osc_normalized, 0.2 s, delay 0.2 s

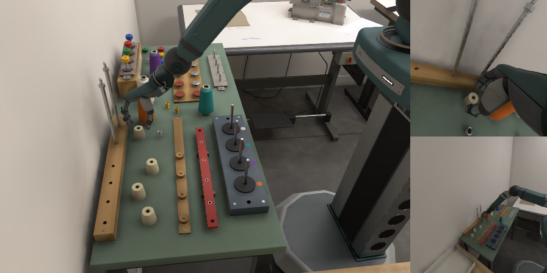R 761 -95 888, 13 23 -97, 88 -48 0, 48, tips 15 14 125, 21 77 126, 4 77 126. Base. Camera 669 683 1513, -11 -74 -67, -99 14 0

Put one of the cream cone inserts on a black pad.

[0.001, 0.004, -0.049, 0.000, 0.000, 0.000, 0.10, 0.000, 0.001, 0.006, 0.000, 0.020, 0.000, 0.000, 0.004, 0.006, 0.000, 0.000, 0.000]
